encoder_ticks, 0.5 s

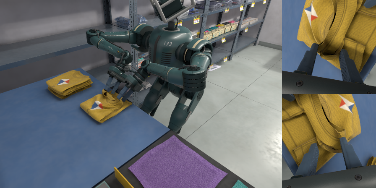R joints 96 36 -103 135 37 -81 24, 437 -65 853, 73 16 -66, 68 -17 71, 40. L joints 98 30 -104 133 -141 81 27, 438 42 854, 73 -17 -66, -68 -17 -71, 40. Torso joints 247. Base. Camera 905 697 1416, -56 -61 -56, -73 68 0
3136,2452,878,3583,2471,1126,2317,40,3162,2392,861,3557,440,2971,2353,40,247,0,0,2048

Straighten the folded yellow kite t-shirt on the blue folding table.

3166,2476,913,3599,2637,1165,2275,40,3191,2419,897,3571,603,2924,2303,40,248,0,0,2048
